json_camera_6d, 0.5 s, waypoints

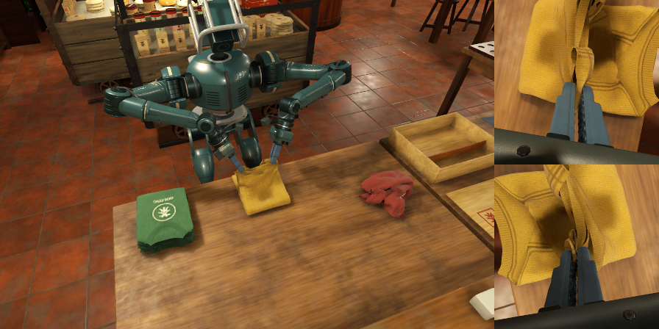R -24 13 1134, 54 74 41, 27 31 -91, 4. L 96 -17 1162, -28 94 21, -29 -29 91, 6. Base. Camera 1691, -2 -73 -68
{"right": {"position": [-0.024, 0.013, 1.134], "rotation": [0.797, -0.603, 0.030, 0.267, 0.307, -0.913], "gripper": 0.004}, "left": {"position": [0.096, -0.017, 1.162], "rotation": [-0.915, -0.196, -0.351, -0.287, -0.294, 0.912], "gripper": 0.006}, "base": [0.000, 0.000, 0.000]}

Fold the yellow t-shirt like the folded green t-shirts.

{"right": {"position": [-0.032, 0.018, 1.175], "rotation": [0.784, -0.617, 0.076, 0.249, 0.200, -0.948], "gripper": 0.005}, "left": {"position": [0.087, -0.012, 1.204], "rotation": [-0.928, -0.208, -0.310, -0.271, -0.196, 0.942], "gripper": 0.005}, "base": [0.000, 0.000, 0.000]}
